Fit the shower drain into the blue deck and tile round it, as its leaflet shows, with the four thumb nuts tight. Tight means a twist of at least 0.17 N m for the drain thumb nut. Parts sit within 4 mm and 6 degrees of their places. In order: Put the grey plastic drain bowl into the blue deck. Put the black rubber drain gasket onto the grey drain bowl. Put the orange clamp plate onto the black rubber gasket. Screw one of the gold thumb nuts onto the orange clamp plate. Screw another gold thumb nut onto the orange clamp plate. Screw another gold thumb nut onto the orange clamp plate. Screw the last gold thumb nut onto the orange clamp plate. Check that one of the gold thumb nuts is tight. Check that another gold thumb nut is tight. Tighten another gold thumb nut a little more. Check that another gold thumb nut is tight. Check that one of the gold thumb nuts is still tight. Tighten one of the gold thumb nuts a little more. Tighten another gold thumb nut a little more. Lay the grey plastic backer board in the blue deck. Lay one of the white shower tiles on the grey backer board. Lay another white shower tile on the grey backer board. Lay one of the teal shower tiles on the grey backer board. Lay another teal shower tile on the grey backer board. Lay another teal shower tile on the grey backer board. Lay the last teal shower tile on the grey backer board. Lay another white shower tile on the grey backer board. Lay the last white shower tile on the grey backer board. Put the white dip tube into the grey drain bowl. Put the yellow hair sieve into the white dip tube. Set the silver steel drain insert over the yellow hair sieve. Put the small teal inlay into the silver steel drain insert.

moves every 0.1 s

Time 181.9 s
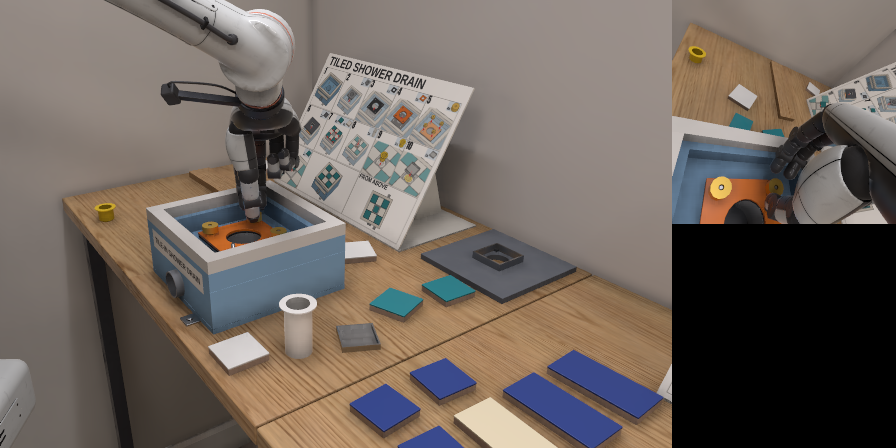C524 R468596483501600500481500598028t522543676i534590678m509594679r486557594l470555584e401489397

R500500500499453502500
R500501500499451502500m500499500
R500504500499449502500m500501500
R500506500498453502500t500501501i500497500m500499501
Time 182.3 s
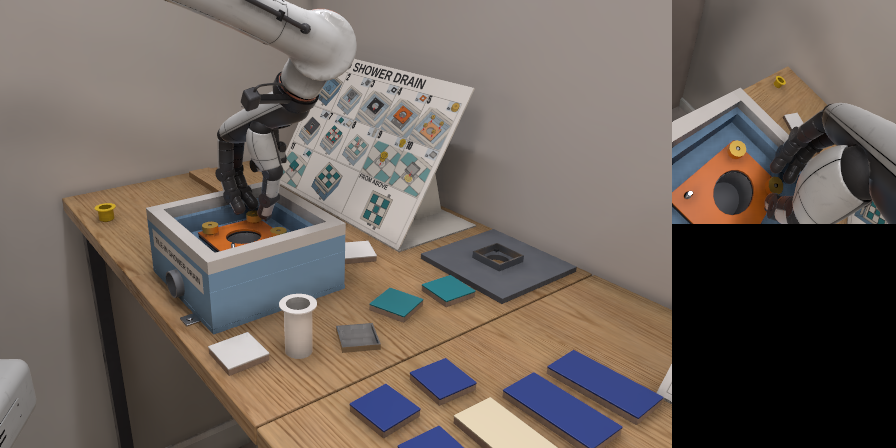C524 R468596483501600501420500561025t522543676i534590678m509587677r486557594l470555584e417498409

R499506501498470502500t500507501i500495500m500497501
R498504501t500504500i500495500
R498502500498499501500t500506500i499494500m500501501
Rt500504498i499498499m500499499
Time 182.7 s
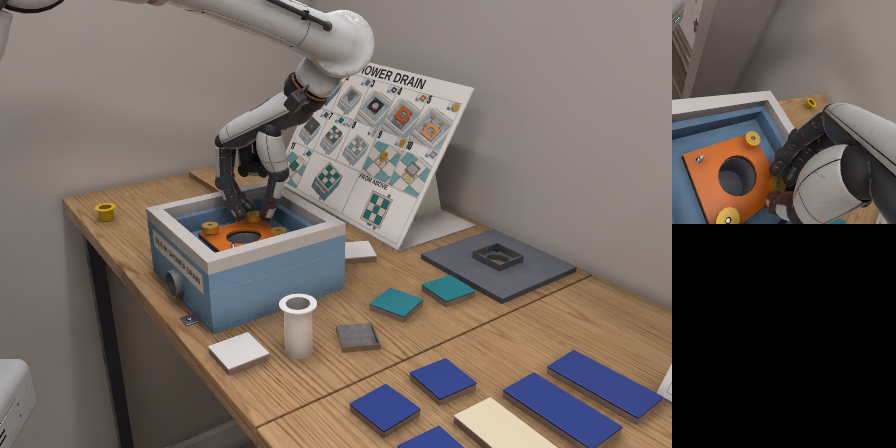C524 R468598483499600501407499538017t521546677i534585678m509584678r486557594l470555584e422504415

R499501499t501512497i499496498m500496498r500500497l500501497
Rt502518494i498493497m500493497r500500496l501500496
R499500499499503500500t502519494i498492497m500493497r500500496l501501496
R498500499499521500500m500492497r500500496l501501496
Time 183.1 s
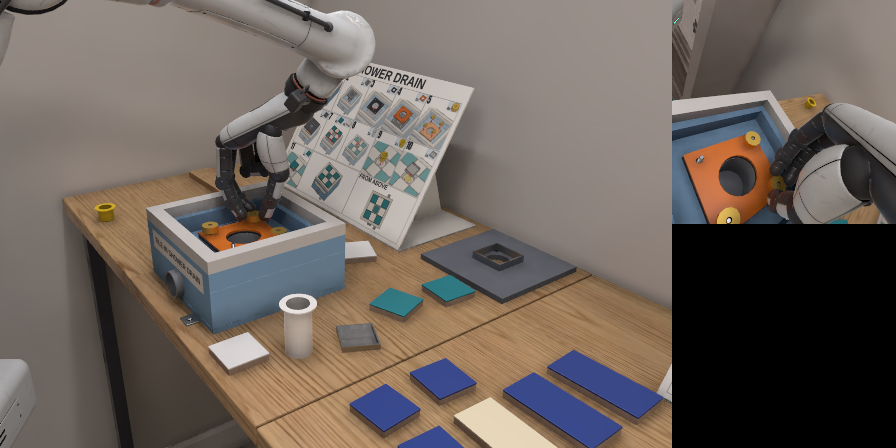C524 R468598483499600500408499539014t521549676i533585678m509583677r486557590l470556581e423504415

R498500499500541499500i499491498r500500496l501501496
R497500499500551499500r500501496
R497501499500553499500i499491497r500501496l500501497
R497501499500550499500r500501496l500501497
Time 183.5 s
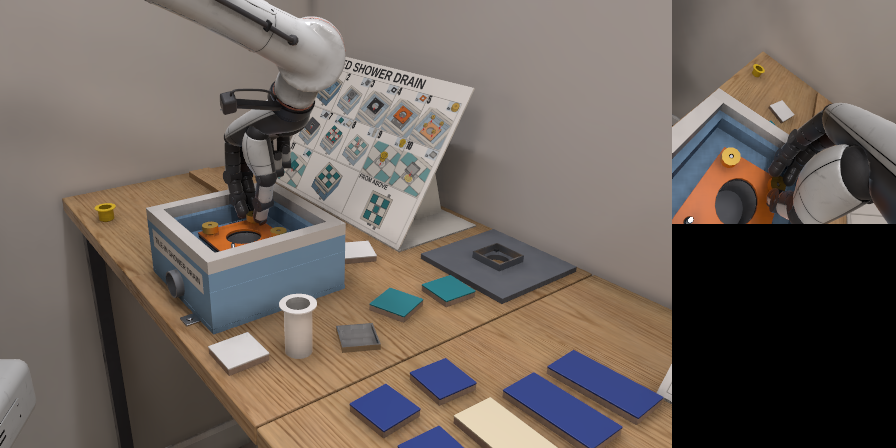C524 R468598483498600499453500588013t521549676i534584678m509583677r486558585l470557577e411494403

R497500499500546498500
R497500500500541498500i498493498r499501496l500501497
R497500500501534498500
R497500500501528498500
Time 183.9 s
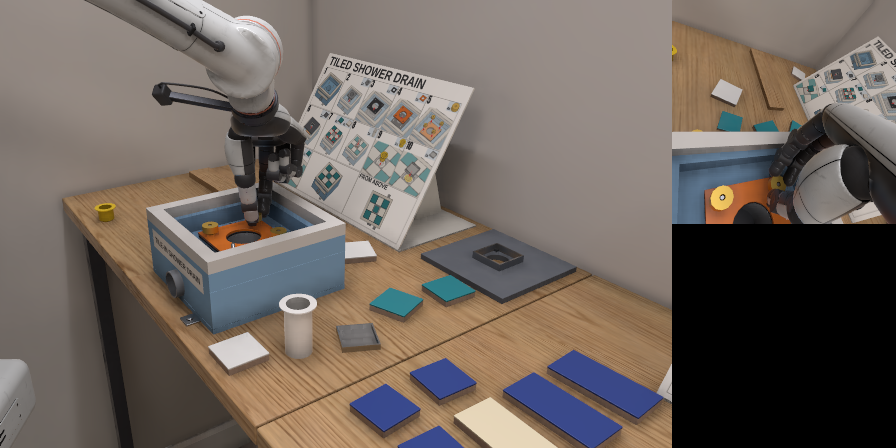C524 R468598483498600499512501599014t521549676i534584678m509583677r486559581l469558573e396488394

R498500500500525499500r500502499l500501499
R498500500500524499500
R498500500500521499500
R498500501500517499500
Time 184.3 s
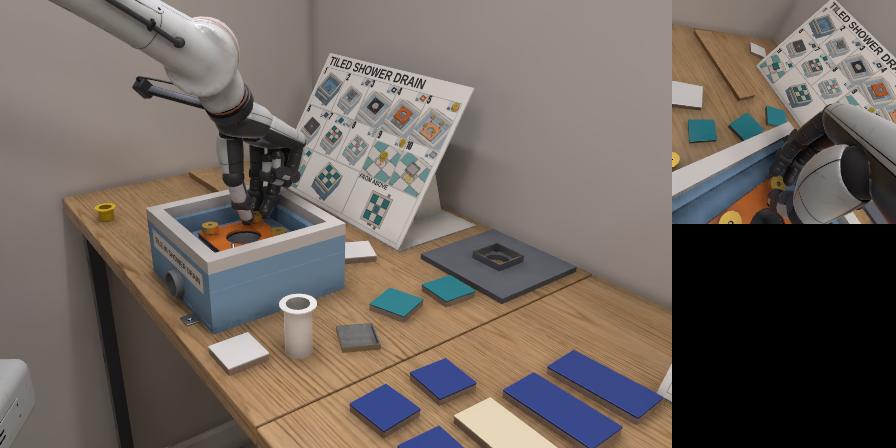C524 R468598483499600499543501590013t521549676i534584678m509583677r486560580l469559572e389486390

R498501501500515499500
R498501501500515500500
R498501501499516501500
R499501501499516501500
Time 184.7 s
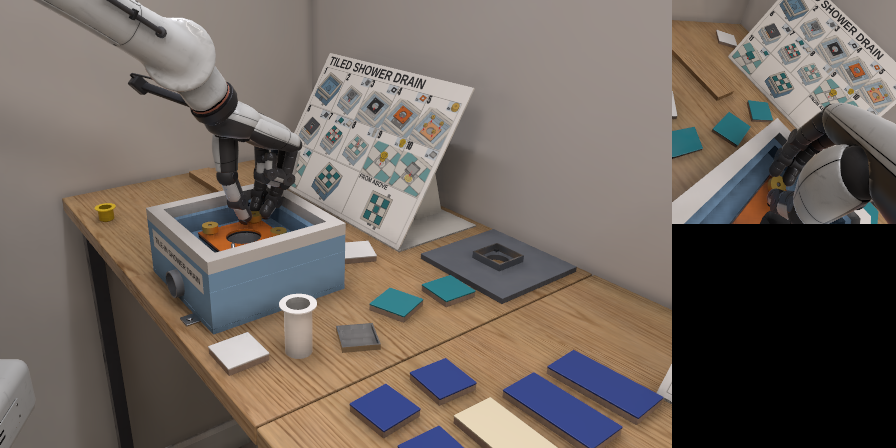C524 R468598483500600500565500576013t521549676i534584678m509583678r486560580l469559572e386486389

R499501501499516501500t504517495m499492496r499501499
R498501501499517501500
R498501501499518501500
R498501502500518501500
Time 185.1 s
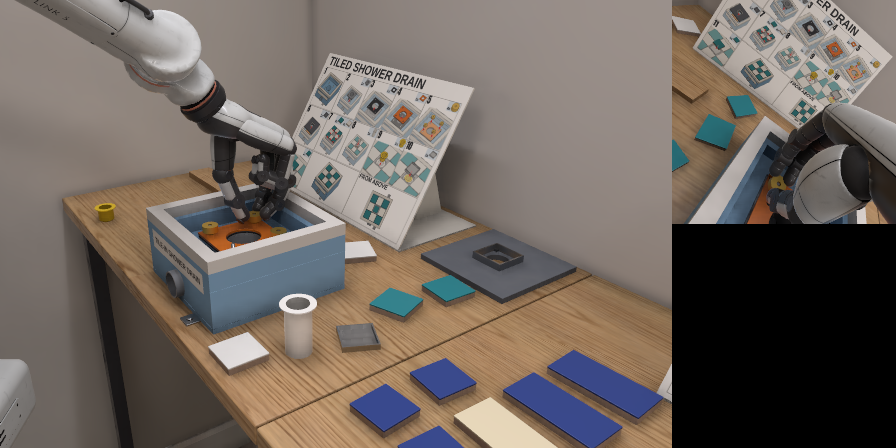C524 R468598483499600500581501558013t521549676i534584678m509583677r485561579l469560572e385486389

R499500502500518500500
R499500502499517500500
R499500502499518500500
R499501502499527500500
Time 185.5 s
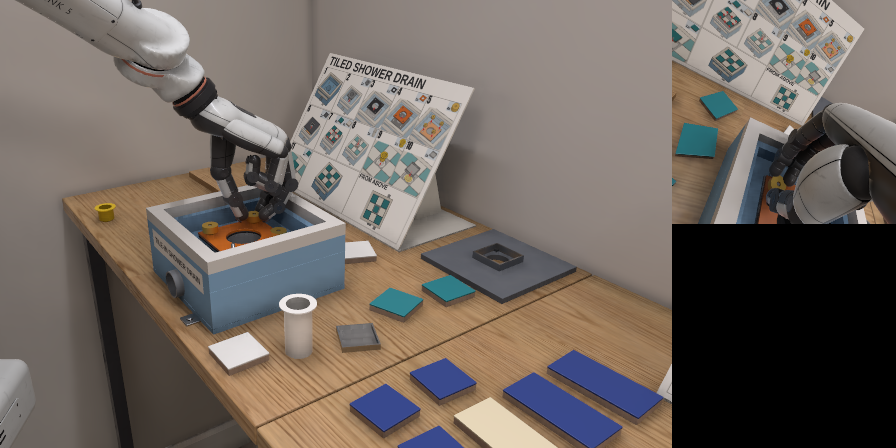C524 R468598483499600500594501534013t522549676i534584678m509583677r485561579l469560572e386486391

R499500502499538500500
R499500502499544499500
R500501502499547499500
R500501502499549500500
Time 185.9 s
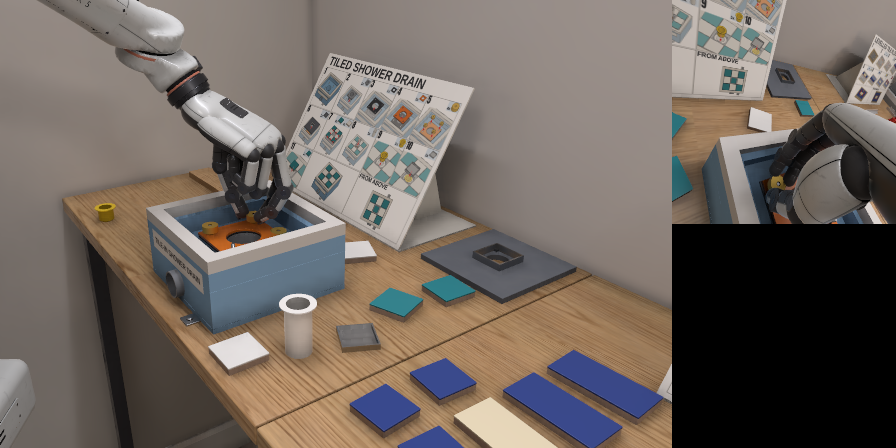C524 R468598483500600500598500481013t522549676i534584678m509583677r485561579l469560572e391489404

R501500502499550501500
R501501501499551501500
R501501501499553500500
R501501500499554500500
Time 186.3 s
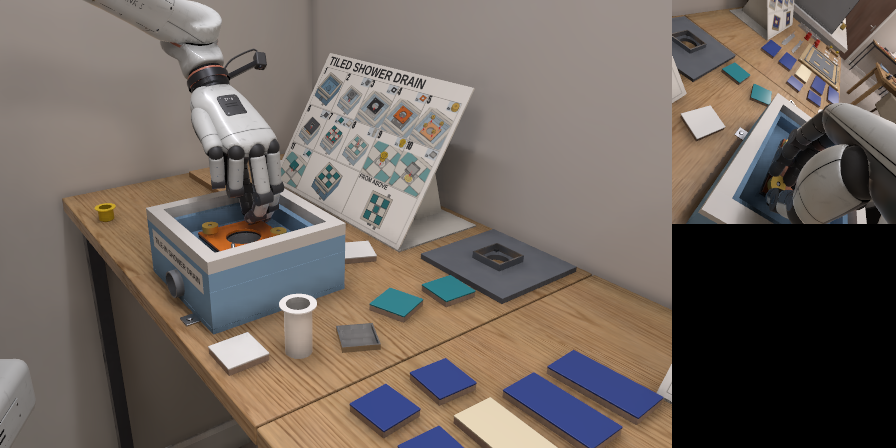C524 R468598483500600500558500419013t522549676i534584678m509583677r485561579l469560572e401498423

R501501500499553501500
R501500500500549501500t502511497i499494498m500494498
R500498500500530501500t501503499i500498499m500498499
R500497500t502499500i500501500m500499499
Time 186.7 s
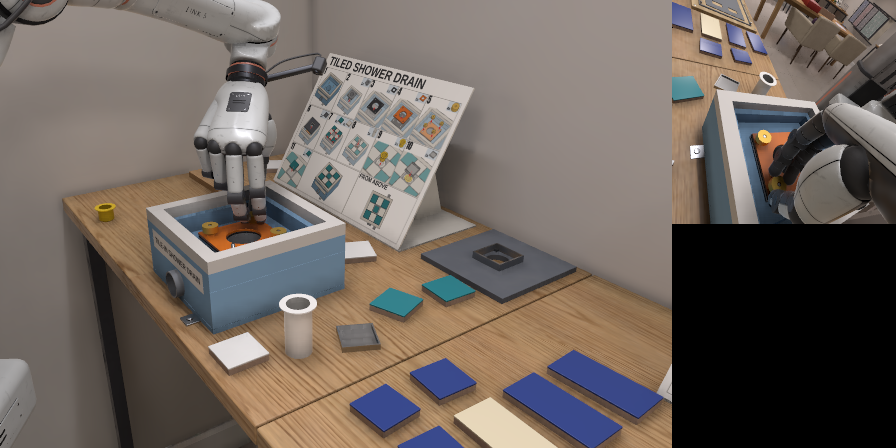C524 R468598484500600499487499401014t518549676i534584678m509585678r485561579l469560572e412509433

R499497500t503499500i500502500m500499499
Rt502498500i499503500m500500499
Rt501497500i499503500m500501499
Rt501496500i500504500m500503499
